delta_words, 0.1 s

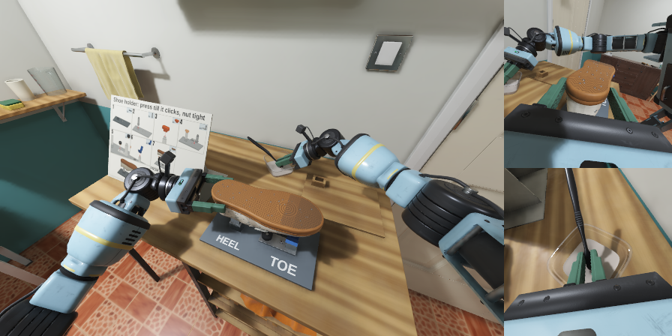R 110 429 554, -70 63 34, 43 -1 90, 12. L -66 326 295, 99 1 -14, -14 2 -99, 76. Base. Camera 466, 0 64 77, 100 0 0

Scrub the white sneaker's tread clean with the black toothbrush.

R up 23 close 12 L right 0 close 10 B500500500
